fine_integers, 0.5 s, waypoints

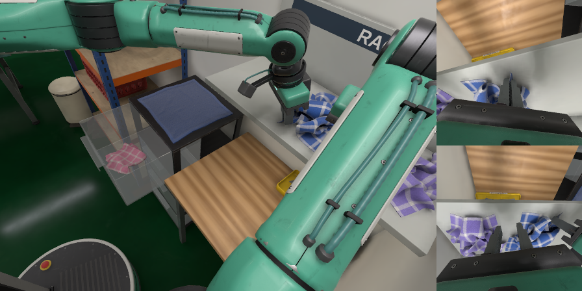R 827 -214 1277, 31 16 -94, -46 89 0, 31. L 824 -62 1216, 34 -7 -94, 22 97 1, 3. Base. Camera 464 -350 1575, 34 56 -76, 90 -42 9
82670,-21353,127685,-6569,27165,1183,3058,82363,-6241,121602,3184,27715,-412,250,0,0,0

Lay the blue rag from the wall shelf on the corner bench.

82923,-20809,127285,-6571,27172,1177,3058,80972,-4490,123102,3172,27761,-512,320,-32,-20,3
